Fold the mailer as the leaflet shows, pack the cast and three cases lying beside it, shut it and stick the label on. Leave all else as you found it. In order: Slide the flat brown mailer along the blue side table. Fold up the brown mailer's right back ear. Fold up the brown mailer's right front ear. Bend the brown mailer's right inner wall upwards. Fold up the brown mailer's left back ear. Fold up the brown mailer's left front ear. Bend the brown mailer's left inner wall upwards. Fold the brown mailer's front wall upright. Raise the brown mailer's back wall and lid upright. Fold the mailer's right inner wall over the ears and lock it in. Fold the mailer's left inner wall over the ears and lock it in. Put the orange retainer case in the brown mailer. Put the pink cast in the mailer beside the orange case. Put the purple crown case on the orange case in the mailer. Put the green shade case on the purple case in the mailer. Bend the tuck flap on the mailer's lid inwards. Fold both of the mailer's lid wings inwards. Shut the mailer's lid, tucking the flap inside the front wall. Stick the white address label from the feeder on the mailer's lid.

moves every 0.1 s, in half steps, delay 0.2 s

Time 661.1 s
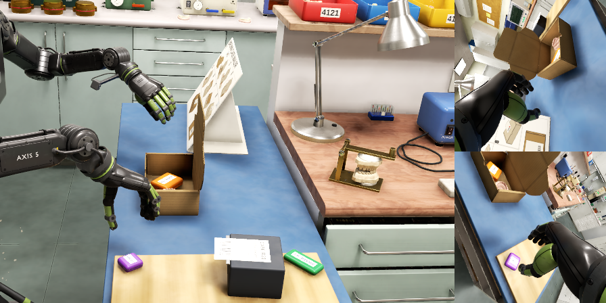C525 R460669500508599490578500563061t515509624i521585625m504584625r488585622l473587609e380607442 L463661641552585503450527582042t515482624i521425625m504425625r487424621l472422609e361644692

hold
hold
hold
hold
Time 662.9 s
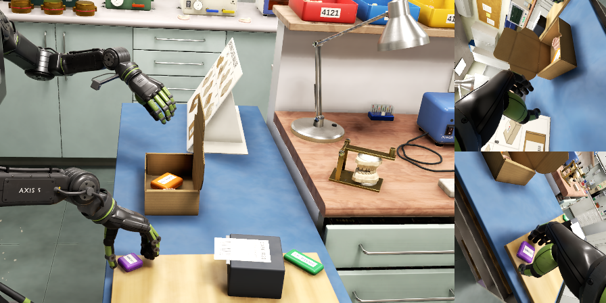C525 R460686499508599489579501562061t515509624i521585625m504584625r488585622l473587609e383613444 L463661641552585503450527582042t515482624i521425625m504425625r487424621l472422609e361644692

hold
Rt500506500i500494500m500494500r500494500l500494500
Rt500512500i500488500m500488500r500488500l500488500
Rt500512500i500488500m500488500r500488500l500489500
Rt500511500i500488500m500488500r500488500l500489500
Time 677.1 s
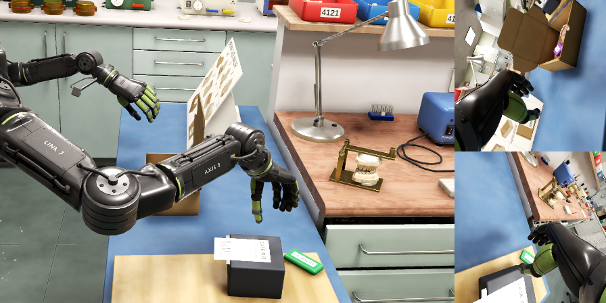C525 R541662515510599492563500578059t515510624i521584625m504583625r487584622l472586609e464620456 L451661641548585521425527560042t515482624i521425625m504425625r487424621l472422609e338644654

R544556475
R517542482
R503514492
hold
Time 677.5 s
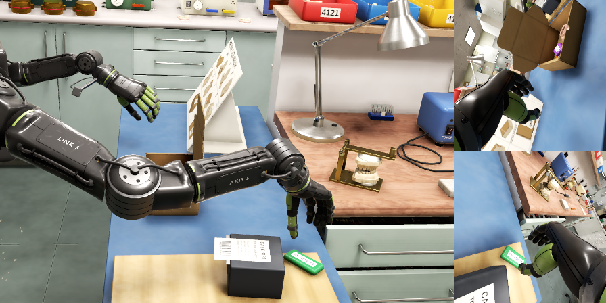C525 R555671510510599492563500578059t515510624i521584625m504583625r487584622l472586609e467622466 L451661641548585521425527560042t515482624i521425625m504425625r487424621l472422609e338644654

hold
hold
hold
hold
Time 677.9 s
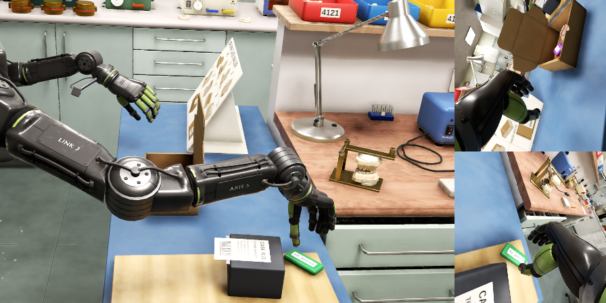C525 R555671510511599491563500577059t515510624i521584625m504583625r487584622l472586609e467622466 L451661641548585521425527560042t515482624i521425625m504425625r487424621l472422609e338644654

R498496503
hold
hold
hold
R500522493509502511500
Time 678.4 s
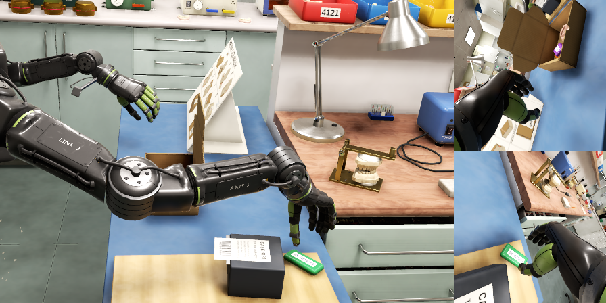C525 R555671510511599491563500577059t515510624i521584625m504583625r487584622l472586609e467622466 L451661641548585521425527560042t515482624i521425625m504425625r487424621l472422609e338644654

R503546488517506521500
R503554492513504516500
R500546500505502506500
R497540501
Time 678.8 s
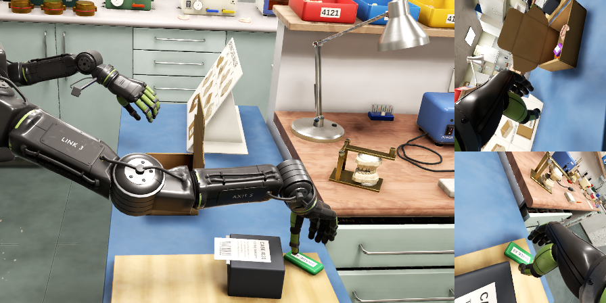C525 R556679509500600499565500576059t515510624i521584625m504583625r487584622l472586609e469624473 L451661641548585521425527560042t515482624i521425625m504425625r487424621l472422609e338644654

R497534498
R496522499
hold
hold
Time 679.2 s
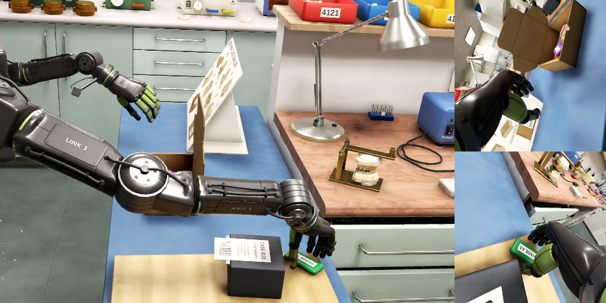C525 R555686509500600500566500576059t515510624i521584625m504583625r487584622l472586609e469626477 L451661641548585521425527560042t515482624i521425625m504425625r487424621l472422609e338644654

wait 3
R497496498
hold
hold
R497496501
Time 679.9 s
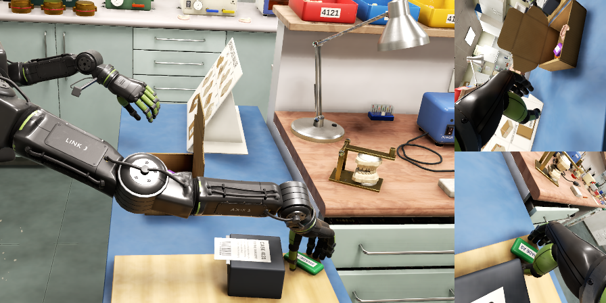C525 R555686509500600500566500576059t515510624i521584625m504583625r487584622l472586609e469626477 L451661641548585521425527560042t515482624i521425625m504425625r487424621l472422609e338644654

hold
Rt500507500i500494500m500494500r500494500l500495500
Rt500513500i500488500m500488500r500488500l500489500
Rt500513500i500488500m500488500r500488500l500489500
Rt500511500i500488500m500488500r500488500l500490500
Rt500499500i500498500m501500500r500495500
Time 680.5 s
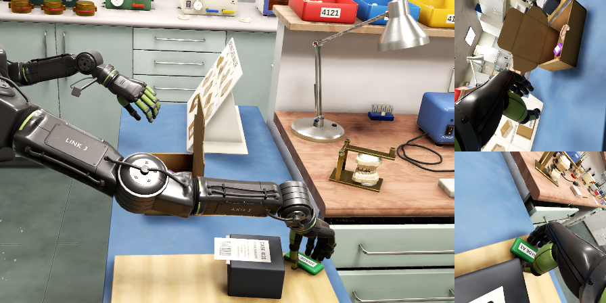C525 R555686509500600500566500575039t515520624i521574625m504574625r487574622l472576610e469626477 L451661641548585521425527560042t515482624i521425625m504425625r487424621l472422609e338644654

Rt500506498i500498499m500500499r500499500
Rt501515497i500496499m500500499r500498499
Rt501519496i499494499m500497499
Rt500516497i499493499m500496499
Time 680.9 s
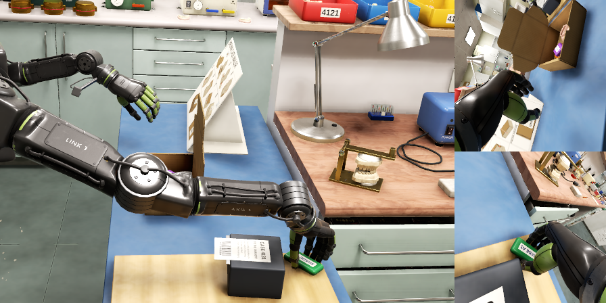C525 R555686509500600500566500576038t516520624i521573625m504573625r487571622l472571610e469626477 L451661641548585521425527560042t515482624i521425625m504425625r487424621l472422609e338644654

Rt500517496i500489498m500493498l500497500
hold
hold
Rt499517496
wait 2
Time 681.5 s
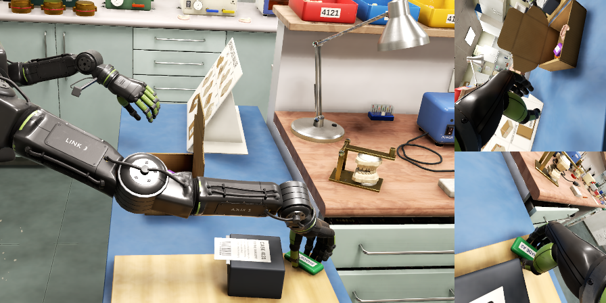C525 R555686509500600500566500576036t516521624i521573626m504572625r487571622l472568610e469626477 L451661641548585521425527560042t515482624i521425625m504425625r487424621l472422609e338644654

hold
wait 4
R496490499
R497452498
R497410498
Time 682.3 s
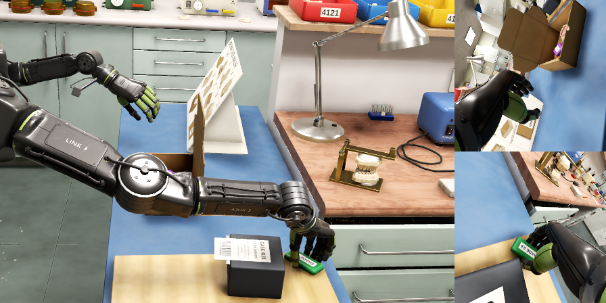C525 R555686509500600500566500575036t516521624i521573626m504572625r487571622l472568610e469626476 L451661641548585521425527560042t515482624i521425625m504425625r487424621l472422609e338644654

R497386498e504458466
R491390499e505456472
R477410506
R456432511
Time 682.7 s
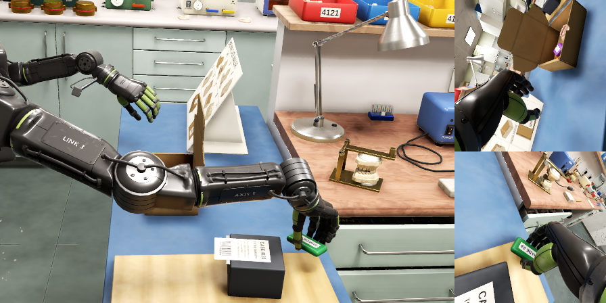C525 R555665509500600500566500575036t516521624i521573626m504572625r487571622l472568610e469619469 L451661641548585521425527560042t515482624i521425625m504425625r487424621l472422609e338644654

R428464516
R408486522500502500500
R395500525
R390502526
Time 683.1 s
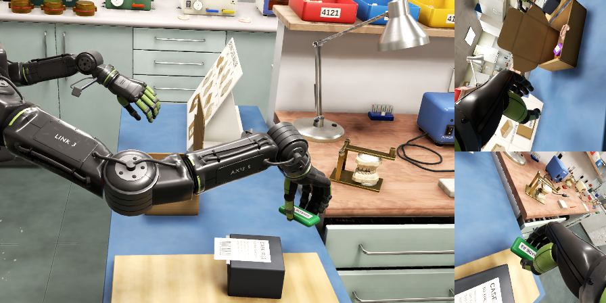C525 R544656512500600499566500575036t516521624i521572625m504572625r487571622l472568610e464618455 L451661641548585521425527560042t515482624i521425625m504425625r487424621l472422609e338643654

R391504527502500501500t498517496m501495499r501498499
R390504529502502501500
R390504529e471484458
R393502529
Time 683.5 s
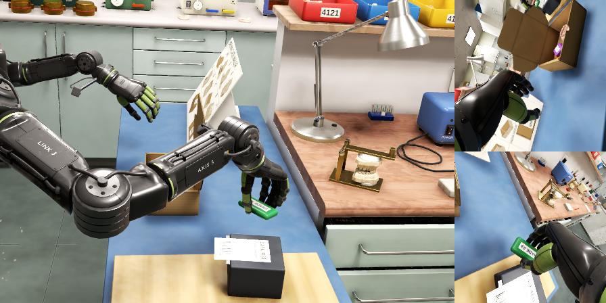C525 R522657517501600500567500574036t515521624i521572625m504572625r487571622l472568610e455618442 L451661641548585521425527560042t515482624i521425625m504425625r487424621l472422609e338644654

R391502527
R391504527501502503500
R395504530
R398504532t501517497r500498500
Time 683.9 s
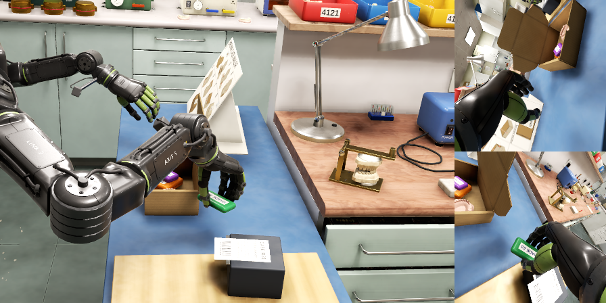C525 R496658524500600500568500574037t514521624i521572625m504572625r488572621l472568610e450615436 L451661641548585521425527560042t515482624i521425625m504425625r487424621l472422609e338644654

R408504541500502500500
R422504553
R439504567
R455504580499502502500
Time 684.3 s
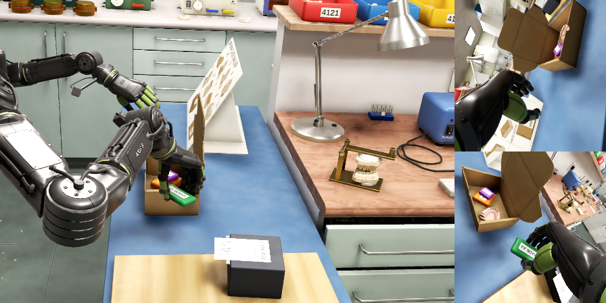C525 R477660533500600500569499573037t514521624i522572625m504572625r488572622l472568610e452619439 L451661641548585521425527560042t515482624i521425625m504425625r487424621l472422609e339644654

R471504592
R480506600500502500500
R486506605e537536620
R487506607500502500500e528526621
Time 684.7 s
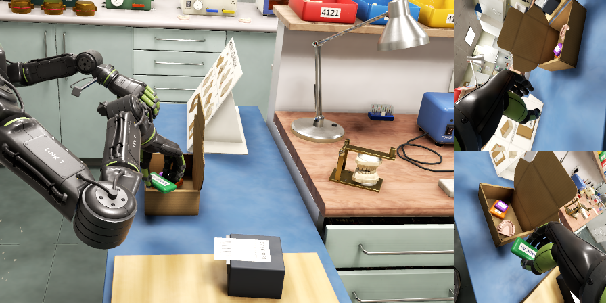C525 R470661549500600500570500572037t514521624i522572625m504572625r487572622l472568610e461631460 L451661641548585521425527560042t515482624i521425625m504425625r487424621l472422609e339644654

R488504606500502500500t502517496r500497499e518520619
R491506608501502498500e510516616
R501508605501502498500e504508607
R510512599
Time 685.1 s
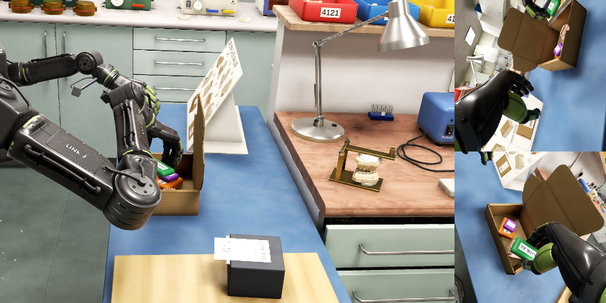C525 R468663572500600500571501571037t515521624i522572625m504572625r487572622l472568610e466636486 L451661641548585521425527560042t515482624i521425625m504425625r487424621l472422609e338644654

R516524579
R518538556
R516552526
R514560505
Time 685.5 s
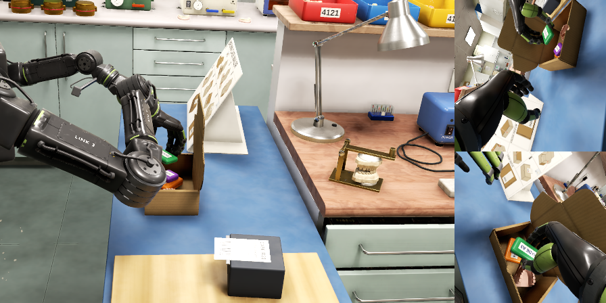C525 R470667592500600499571501570037t515521624i522572626m504572625r487571621l472568610e464637502 L451661642548585521425527560042t515482624i521425625m504425625r487424621l472422609e338644654

R508550496
R502530497
R499512497
hold
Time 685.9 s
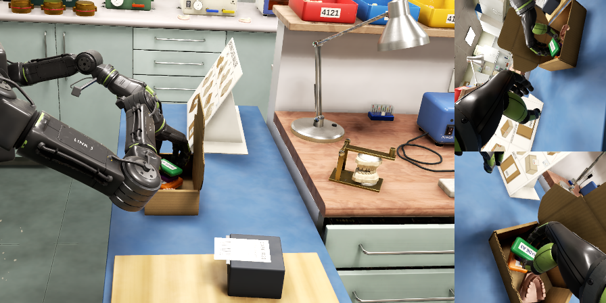C525 R472679594500600500571500570037t515521624i522572626m504572625r487571621l472568610e462642502 L451661641548585521425527560042t515482624i521425625m504425625r487424621l472422609e338644654

hold
hold
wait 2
R501500496
hold
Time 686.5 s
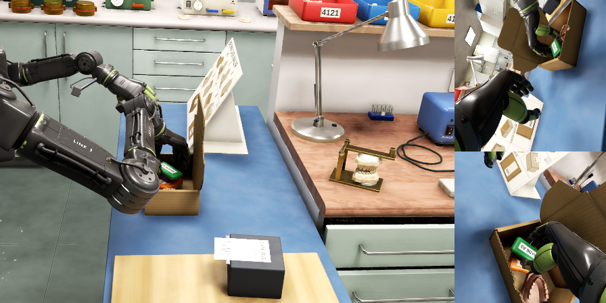C525 R472679594500600500571500570036t515521624i522572625m504572625r487571621l472568610e462642501 L451661641548585521425527560042t515482624i521425625m504425625r487424621l472422609e338644654

R501500496
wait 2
Rt500509498i499495499m500497499r500499500
Rt499500500i500499500m500499500r500499500
Rt500498500i500502500m500502500r500502500l500502500
Rt500496500i500504500m500505500r500505500l500505500
Rt500495500i500506500m500507500r500507500l500512500
Rt500496500m500505500l500511500
